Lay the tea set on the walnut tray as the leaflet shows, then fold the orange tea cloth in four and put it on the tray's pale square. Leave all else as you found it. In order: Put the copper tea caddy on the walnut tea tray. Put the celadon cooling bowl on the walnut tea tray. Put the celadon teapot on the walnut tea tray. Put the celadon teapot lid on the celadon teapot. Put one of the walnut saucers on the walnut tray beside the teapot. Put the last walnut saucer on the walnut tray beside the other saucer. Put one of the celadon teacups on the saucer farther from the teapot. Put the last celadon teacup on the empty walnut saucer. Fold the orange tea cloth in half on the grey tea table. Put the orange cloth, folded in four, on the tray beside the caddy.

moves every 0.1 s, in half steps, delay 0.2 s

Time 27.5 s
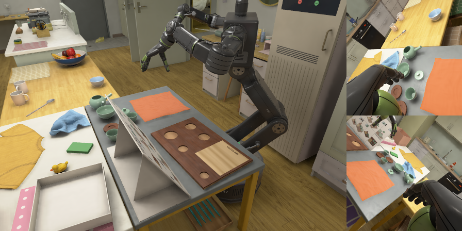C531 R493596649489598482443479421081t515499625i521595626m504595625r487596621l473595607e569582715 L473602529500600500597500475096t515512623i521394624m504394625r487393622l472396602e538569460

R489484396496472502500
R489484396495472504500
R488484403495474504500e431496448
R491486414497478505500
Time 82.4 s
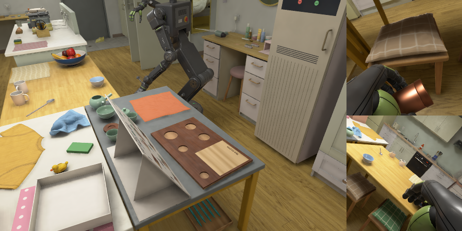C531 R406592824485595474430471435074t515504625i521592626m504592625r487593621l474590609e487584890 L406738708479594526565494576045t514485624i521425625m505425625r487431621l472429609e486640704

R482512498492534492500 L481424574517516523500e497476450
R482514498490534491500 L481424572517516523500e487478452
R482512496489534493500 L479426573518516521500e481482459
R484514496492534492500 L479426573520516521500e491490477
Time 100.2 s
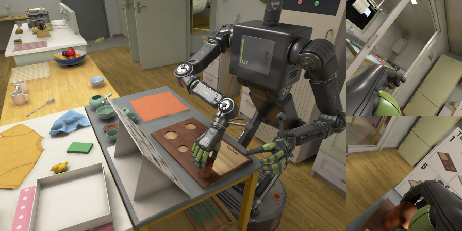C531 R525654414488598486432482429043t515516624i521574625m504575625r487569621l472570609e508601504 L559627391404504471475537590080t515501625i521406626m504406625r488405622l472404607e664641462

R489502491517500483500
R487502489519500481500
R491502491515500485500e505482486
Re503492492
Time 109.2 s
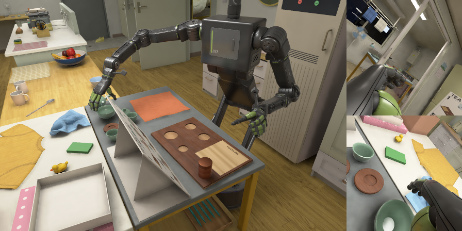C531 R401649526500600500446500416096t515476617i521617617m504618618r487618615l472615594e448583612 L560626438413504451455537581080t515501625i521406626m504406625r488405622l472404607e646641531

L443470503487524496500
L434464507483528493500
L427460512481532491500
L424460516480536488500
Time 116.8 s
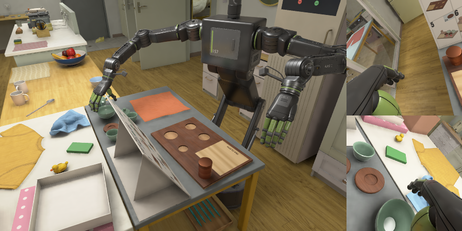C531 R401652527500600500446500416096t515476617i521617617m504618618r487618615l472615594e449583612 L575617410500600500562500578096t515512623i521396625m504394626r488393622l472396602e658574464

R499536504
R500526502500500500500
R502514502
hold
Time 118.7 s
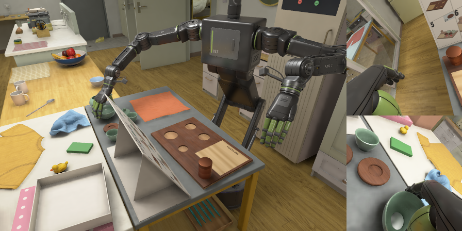C531 R401661527501600501446502416096t515484622i521607624m504606625r487607621l472604602e449586608 L575617410500600500562500578096t515512623i521396625m504394626r488393622l472396602e658574464

Rt500514505i500499501m500502500r500501500l499500500
Rt499517505i499494502m500504500
Rm500503500r501500500l500502499
Rt500510503i499494502m500499500
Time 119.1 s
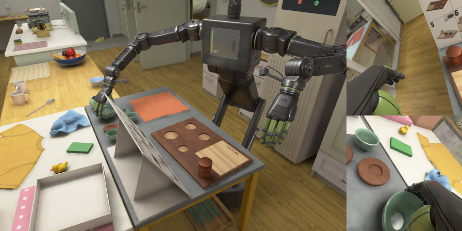C531 R401661527501600501446502416096t515484622i522606624m504598626r487598621l472597606e449586608 L575617409500600500562500578096t515512623i521396625m504394626r488393622l472396602e658574464

Ri499493502m500499500r501497500 L500498502
Rt500511503i499492503r500496501
Rt500513504m500499500
hold
Rt500516504i500491503m500498500
hold
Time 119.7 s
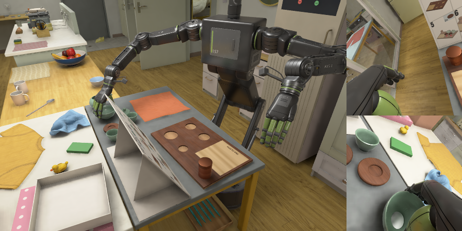C531 R401661527501600501446502416096t515486622i521606624m504600625r487599622l472599605e449586608 L575617410500600500562500578096t515512623i521396625m504394626r488393622l472396602e658574464

Rt500517504i499489503m500497500
Rt500518504i499488503
Rt500519504
Rt500520504m500497500r501496500
Rt499521504i499490503m500496500
hold
Rt499523504i499487503r501494501
hold
Rt499525504i499485504m500495501
Rt499526504
Rt499527505i499485504m500494501
Rt500528504i499482504
Rt500530504
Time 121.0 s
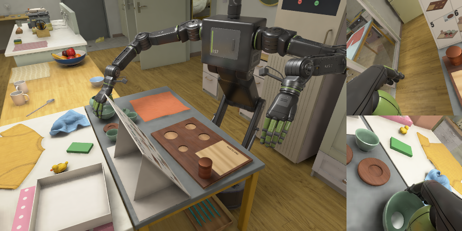C531 R401661527501600501446502416096t515489623i522606624m504599626r487598622l472599605e449586608 L575617410500600500562500578096t515512623i521396625m504394626r488393622l472396602e658574464

hold
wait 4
R502478502
R506454499
R524432488
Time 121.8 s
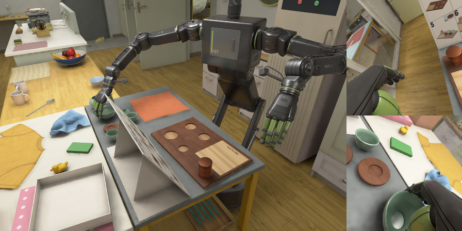C531 R401661527501600502446502416096t515490624i522604625m504599626r487599622l472599605e449586608 L575617410500600500562500578096t515512623i521396625m504394626r488393622l472396602e658574464

R549424476
R573436464
R591458454
R600478450e496494485
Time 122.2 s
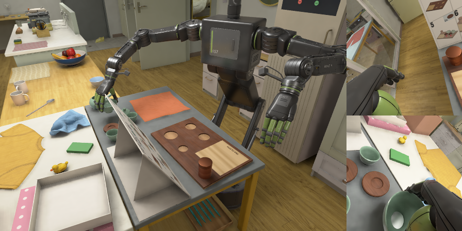C531 R408647523501600501446501416096t515490624i522604625m504599626r487599622l472599605e448582612 L575617410500600500562500578096t515512623i521396625m504394626r488393622l472396602e658574464

R600490450e495500471
R602496448498500498500t499527504m500493500r501494501e495506467
R602496448
R600496446
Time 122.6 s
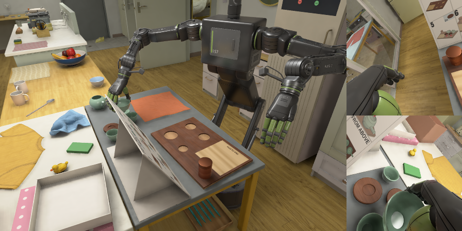C531 R429644512501600501446501416096t515490624i522604625m504599626r487599622l472599605e448581609 L575617410500600500562500578096t515512623i521396625m504394626r488393622l472396602e658574464

R599496444
R597496441
R593494439e506512418
R592494436e511510411
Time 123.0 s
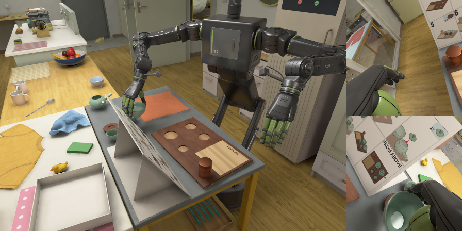C531 R450643500501600501446501416096t515489623i522604625m504599626r487599622l472599605e447584598 L575617410500600500562500578096t515512623i521396625m504394626r488393622l472396602e658574464

R591494432e518512406
R589496432e526514403
R585496431e535514402
R583496429e540512405
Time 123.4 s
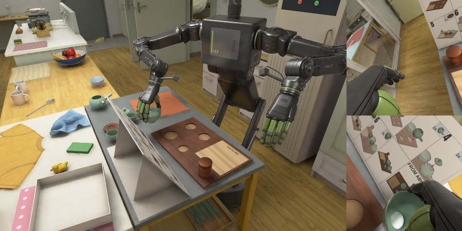C531 R470643485501600501446501416096t515489623i522604625m504599626r487599622l472599605e450587579 L575617409500600500562500578096t515512623i521396625m504394626r488393622l472396602e658574464

R583496427e548508405
R581496426e556506408
R579498426498500500500e561506413
R575506429e566508420
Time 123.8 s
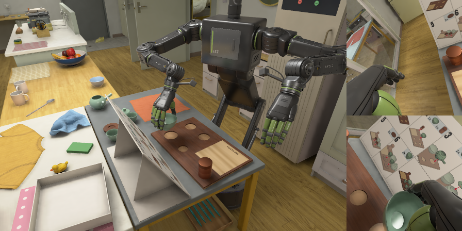C531 R488642469501600501446501416096t515489623i522604625m504599626r487599622l472599605e458590558 L575617409500600500562500578096t515512623i521396625m504394626r488393622l472396602e658574464

R565512440e564510436
R545520461e548512457
R523526482
R507516495
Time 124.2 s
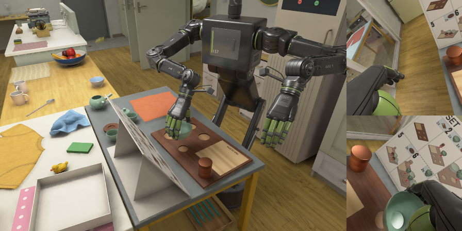C531 R504646453501600501446501416096t515489623i522604625m504599626r487599622l472599605e474592539 L575617409500600500562500578096t515512623i521396625m504394626r488393622l472396602e658574464

R500502502t498527504i499485504m501494500
hold
hold
hold
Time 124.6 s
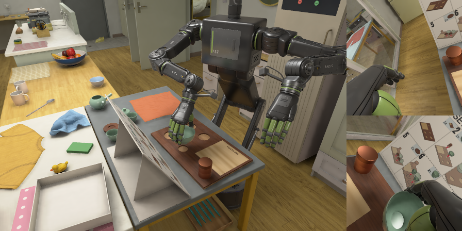C531 R505648453501600500446501416096t515489623i522605624m504599626r487599622l472599605e476593538 L575617410500600500562500578096t515512623i521396625m504394626r488393622l472396602e658574464

hold
hold
Rt500527504i498482504m500494500
hold
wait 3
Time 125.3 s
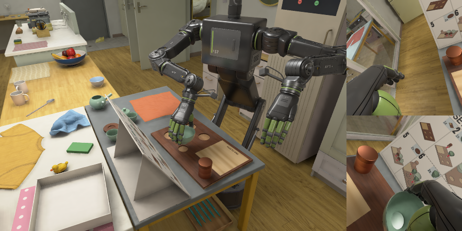C531 R505648453501600500446501416096t514489623i522604625m504598626r487598622l472599605e475593538 L575617409500600500562500578096t515512623i521396625m504394626r488393622l472396602e658574464

Rt501526504i498485503
R499498504
R499506504495500503500
R501516504490500509500
R503524505488500510500
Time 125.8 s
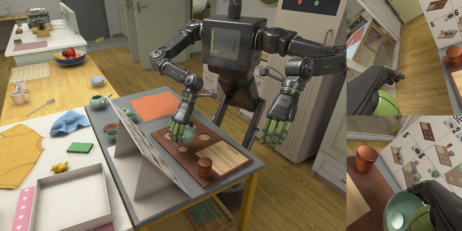C531 R505648453501600500446500416096t515489623i521603625m504599626r487598622l472599605e475593539 L575617409500600500562500578096t515512623i521396625m504394626r488393622l472396602e658574464

R503528507486500512500
R503524507486500510500
R501518504491500507500
R500514502
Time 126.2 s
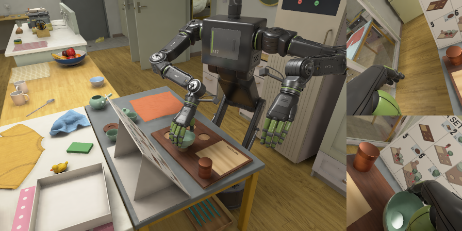C531 R506654453493599490447488416096t515489623i521603625m504599626r487598622l472599605e476597540 L575617409500600500562500578096t515512623i521396625m504394626r488393622l472396602e658574464

R501514504
R503510509
R504504511
R501500504507500495500
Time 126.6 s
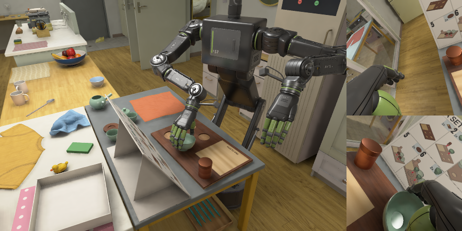C531 R506658453491599488447485417096t515490623i521603625m504599626r487598622l472599605e477601541 L575617409500600500562500578096t515512623i521396625m504394626r488393622l472396602e658574464

R497500495516500490500t498525504i500486503r501494501e509484485
R493502491520500487500
R493502493516500489500
R496500497509500493500
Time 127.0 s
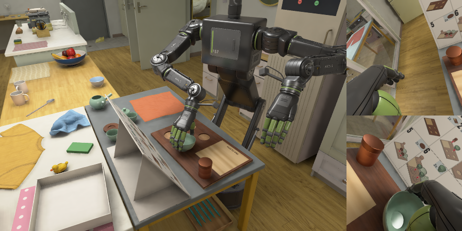C531 R506659453496600496446494416096t515489623i521603625m504599626r487599622l472599605e477599540 L575617409500600500562500578096t515512623i521396625m504394626r488393622l472396602e658574464

hold
hold
hold
hold
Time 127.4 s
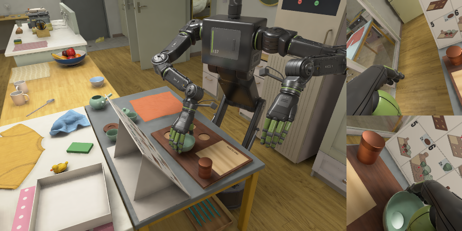C531 R505659452500600502446502416096t514489623i522602625m504599626r487598622l472599605e479598538 L575617409500600500562500578096t515512623i521396625m504394626r488393622l472396602e658574464

hold
hold
hold
hold
hold
Rt500525504i498487503
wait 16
Rt500520504i499488503m500495501r501495501
R500496502t500507502i500496501m500498500r500498500
Rt500499500i500501500m500501500r500501500l500501499
R497492504t500498499i500503500m500503500r500503500l500503498
R495474507500502500500t500497498i500504499m500505500r500505500l500506497
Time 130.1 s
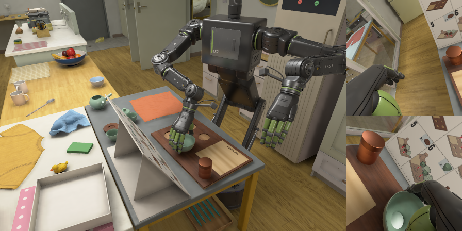C531 R505659452500600502446502416096t515487623i521604625m504599626r487599622l472599605e478598538 L575617409500600500562500578096t515512623i521396625m504394626r488393622l472396602e658574464

R489458514t500491494i500511493m500516494r500515495l500512493
R470452533500508500500t496490494i500510494m500514494l500509494
R448456554500514500500t500495497i500506496r501511495l500506496e449476538
R432466570500516500500t503499500l500503498
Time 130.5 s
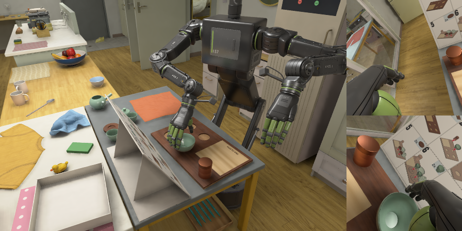C531 R504653454500600502445501416096t515481619i522612621m504610623r487609620l472608600e476596539 L575617409500600500562500578096t515512623i521396625m504394626r488393622l472396602e658574464

R426480579500518500500
R424488580500518500500l500501499
R424492580500518500500t499500500e451492573
R426494581500520500500e455488576
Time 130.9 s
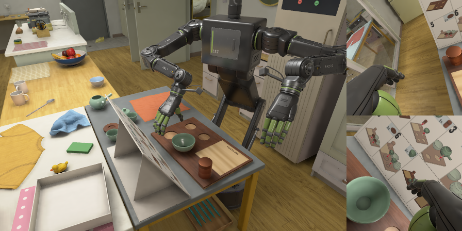C531 R489647469500600501435501424096t517478618i522616619m504616620r488616617l472612597e464593551 L575617410500600500562500578096t515512623i521396625m504394626r488393622l472396602e658574464

R426494581500520500500e461488577
R422494578502518500500
R420492578502518500500
R420492578500518500500
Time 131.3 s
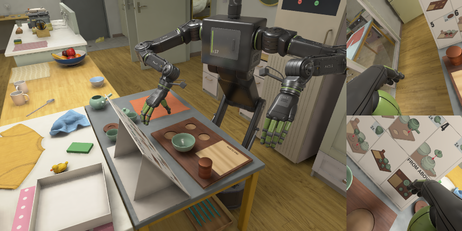C531 R472646487500600501424500435096t516478618i522616619m504616620r488616617l473611598e454591568 L575617409500600500562500578096t515512623i521396625m504394626r488393622l472396602e658574464

R420492576500520500500
R419492574500520500500e485478577
R417492573500520500500
R415492573500518500500
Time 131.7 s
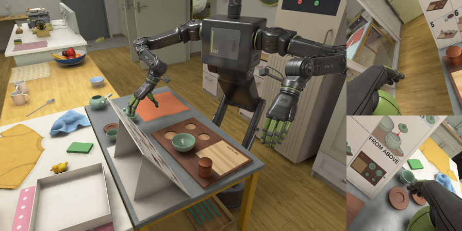C531 R453645505500600501415501448096t516478618i522616619m504616620r488616617l473611598e448587590 L575617410500600500562500578096t515512623i521396625m504394626r488393622l472396602e658574464

R415494571500518500500
R413492569500520502500
R411492568500520502500
R410492566500518500500e506480552
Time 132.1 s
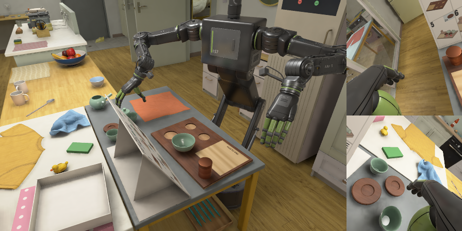C531 R436643518500600501409501459096t516478618i522616619m504616620r488616617l473611598e447585602 L575617410500600500562500578096t515512623i521396625m504394626r488393622l472396602e658574464

R410492564500518500500e505478541
R410492564500520500500
R410492562500520500500
R410492562500518502500
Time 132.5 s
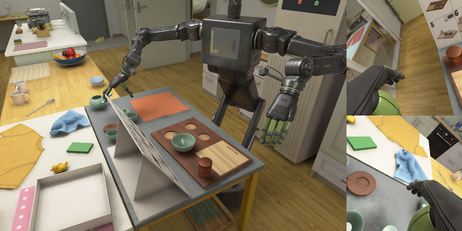C531 R417642532500600501404500472096t516478618i522616619m504616620r488616617l473611598e449581614 L575617410500600500562500578096t515512623i521396625m504394626r488393622l472396602e658574464

R409492562500518502500
R409494560500520502500
R411496560500520502500
R417504557500518500500
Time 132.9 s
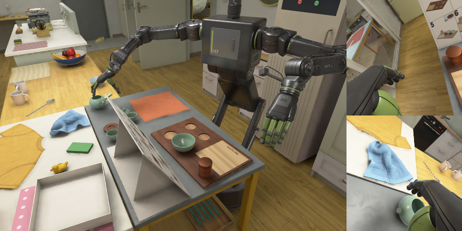C531 R397641545500600500401500486096t516478618i522616619m504616620r488616617l473611598e450579619 L575617410500600500562500578096t515512623i521396625m504394626r488393622l472396602e658574464

R427512549500516500500
R452520532500510502500e496500487
R477524518e496500489
R493514507500502502500e499504494
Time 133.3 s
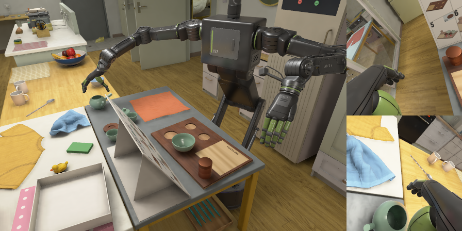C531 R380643556501600500400501499096t516478618i522616619m504616620r488616617l473611598e450580618 L575617410500600500562500578096t515512623i521396625m504394626r488393622l472396602e658574464

hold
R502498500
hold
hold
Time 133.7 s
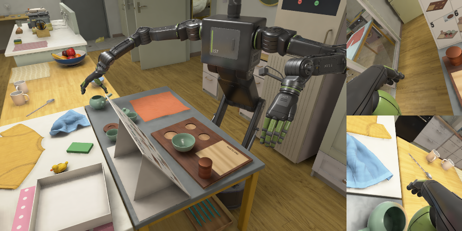C531 R377646558500600500400500500096t516478618i522616619m504616620r488616617l473611598e449580617 L575617410500600500562500578096t515512623i521396625m504394626r488393622l472396602e658574464

hold
hold
R504498501
hold
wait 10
